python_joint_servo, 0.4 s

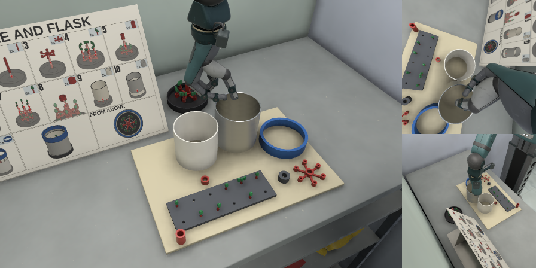R joints -16 56 82 42 -37, 574 143 135, -36 -48 -80, 49 64 -60, 5, tips 21 20 124, 20 41 115, 6 40 63. Torso joints 817. Base. Camera 131 447 573, 61 -34 -72, -50 -87 -1
arm.servo_j([-0.286, 0.977, 1.432, 0.725, -0.638])
arm.gripper.move(0.005)
arm.move_thumb(0.021, 0.020, 0.124)
arm.move_index(0.020, 0.041, 0.115)
arm.move_middle(0.006, 0.040, 0.063)
torso.move(0.817)
base.move(0.000, 0.000, 0.000)

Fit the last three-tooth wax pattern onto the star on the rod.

arm.servo_j([-0.384, 0.891, 1.633, 0.623, -1.277])
arm.gripper.move(0.006)
arm.move_middle(0.006, 0.040, 0.064)
base.move(0.000, 0.000, 0.001)
